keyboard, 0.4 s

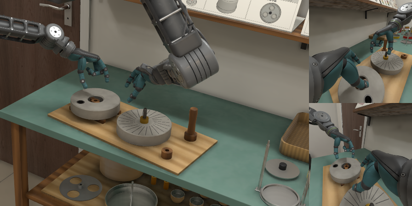R -26 786 1592, -51 85 8, -16 -18 97, 46, tips 15 5 124, 15 88 125, 6 44 74, -10 40 66. L -147 793 1663, 35 86 -38, -87 15 -47, 45, tips 15 -5 125, 15 -88 126, 6 -44 74, -10 -40 66. Base. Camera 927, 4 46 89, 100 -8 0

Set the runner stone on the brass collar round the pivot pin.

R> a25 f2 w16 i4 q15 l4 L> a17 f4 w2 i6 e5 j1 x1
